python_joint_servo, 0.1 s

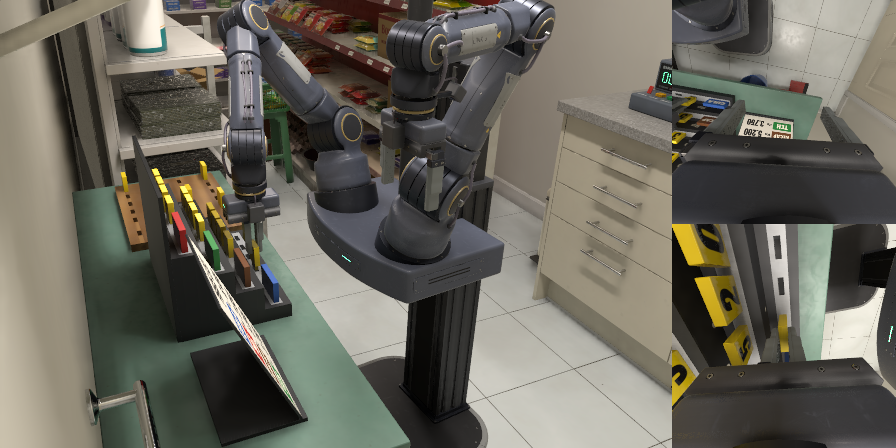R joints -16 41 23 110 -41 53 -17, 371 -2 86, 0 0 -100, -99 10 0, 11. L joints 22 -22 5 105 -17 91 -18, 241 361 331, 0 0 -100, 0 100 0, 110. Torso joints 509. Base. Camera 788 1098 724, -44 -78 -45, -87 49 0
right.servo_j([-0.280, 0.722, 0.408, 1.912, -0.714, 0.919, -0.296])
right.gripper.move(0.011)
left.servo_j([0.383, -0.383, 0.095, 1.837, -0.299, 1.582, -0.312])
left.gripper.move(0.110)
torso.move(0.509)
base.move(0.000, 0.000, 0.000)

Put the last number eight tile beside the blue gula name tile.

right.servo_j([-0.284, 0.743, 0.392, 1.919, -0.733, 0.890, -0.281])
right.gripper.move(0.000)
